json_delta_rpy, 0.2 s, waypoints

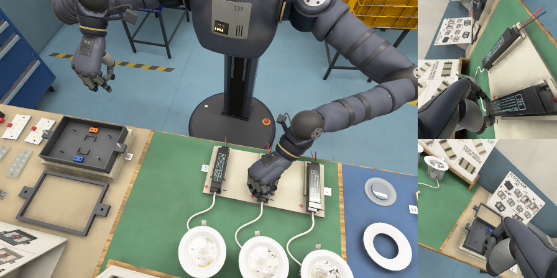R 473 -240 206, 0 0 -100, 100 0 0, 0, tips 24 46 82, 17 50 125, 7 44 74, -10 40 70, -22 38 62. L 565 238 37, 42 25 -87, -52 85 -1, 15, tips 11 -25 124, 16 -65 125, 6 -45 62, -10 -43 56, -22 -42 51. Camera 805 194 698, -46 -20 -86, -34 94 -4

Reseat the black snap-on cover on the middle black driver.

{"right": {"position": {"x": -0.1, "y": 0.5, "z": 0.1}, "thumb": {"thumb_x": -1.3, "thumb_y": -1.7, "thumb_z": -0.6}, "index": {"index_x": -0.1, "index_y": -2.3, "index_z": -0.5}, "middle": {"middle_x": 0.1, "middle_y": 0.0, "middle_z": -0.3}, "ring": {"ring_x": -0.1, "ring_y": 0.3, "ring_z": -3.1}, "little": {"little_x": 0.4, "little_y": 0.5, "little_z": -2.2}}, "left": {"position": {"x": 0.1, "y": 0.1, "z": -0.2}, "grip": 0.00, "thumb": {"thumb_x": 19.1, "thumb_y": -40.1, "thumb_z": -18.1}, "index": {"index_x": 5.5, "index_y": 33.9, "index_z": -15.5}, "middle": {"middle_x": 0.0, "middle_y": -0.1, "middle_z": 0.0}, "ring": {"ring_x": -0.1, "ring_y": -0.2, "ring_z": -0.2}, "little": {"little_x": 0.5, "little_y": 0.4, "little_z": 0.0}}}
